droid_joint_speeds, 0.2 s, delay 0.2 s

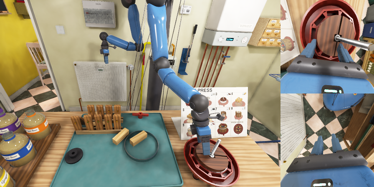R joints 14 -22 133 0 -111 -14, 284 -267 199, 0 0 -100, 0 100 0, 30. L joints 89 16 71 -9 -68 -117, 52 741 94, -15 33 -93, 52 83 21, 71. Torso joints 829. Base. Camera 507 968 617, -37 -76 -53, -91 41 5

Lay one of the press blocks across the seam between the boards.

[-0.02, 0.01, 0.00, 0.00, 0.00, 0.02, 0.68, -0.21, -0.12, 0.28, -0.08, -0.32, 0.38, 0.24, 0.000, 0.000, 0.000, 0.00]
